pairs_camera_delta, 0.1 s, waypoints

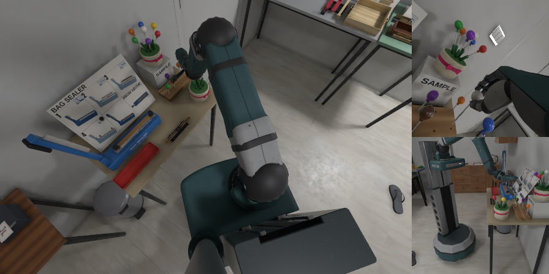R -132 -391 982, -18 -5 98, -30 -95 -10, 23, tips 15 29 125, 22 68 127, 3 65 127. Camera 938, 0 -42 -91

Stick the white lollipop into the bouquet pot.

position x=+60 y=+18 z=-44 rotation rx=-0.1 ry=+1.5 rz=+3.8 grip=-14 thumb thumb_x=+1 thumb_y=+5 thumb_z=-1 index index_x=+0 index_y=-2 index_z=-1 middle middle_x=+0 middle_y=-3 middle_z=-1
